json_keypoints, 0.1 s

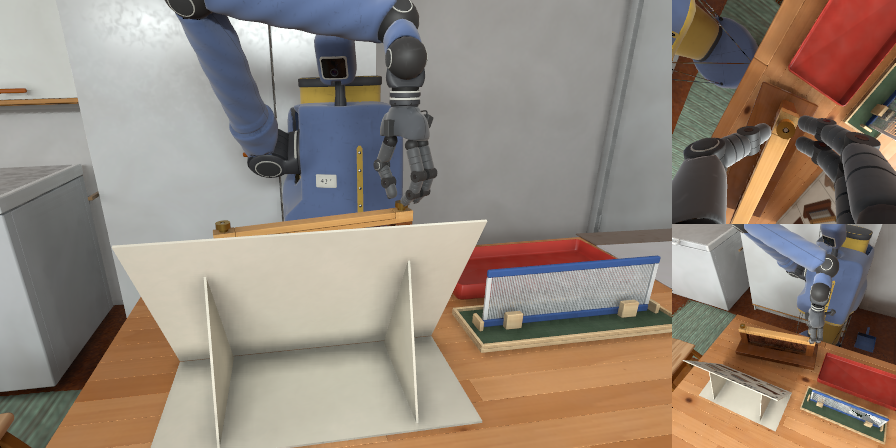R 564 122 1051, -1 -1 -100, 79 61 -1, 33, tips 0 -29 176, 15 27 177, -15 27 177. Base. Camera 1411 -6 1283, -94 -1 -33, -1 100 -2
{"arm": {"points": [564.4, 122.4, 1171.1, 542.5, 105.5, 1051.3, 584.7, 138.0, 1050.9], "thumb": [0.0, -28.6, 175.8], "index": [15.2, 27.2, 177.5], "middle": [-15.2, 27.2, 177.5]}, "base": [0.0, 0.0, 0.000]}

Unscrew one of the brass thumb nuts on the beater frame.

{"arm": {"points": [563.2, 123.2, 1165.8, 540.1, 106.2, 1046.0, 584.5, 139.1, 1045.6], "thumb": [0.0, -29.7, 176.1], "index": [15.2, 28.2, 177.7], "middle": [-15.2, 28.2, 177.7]}}
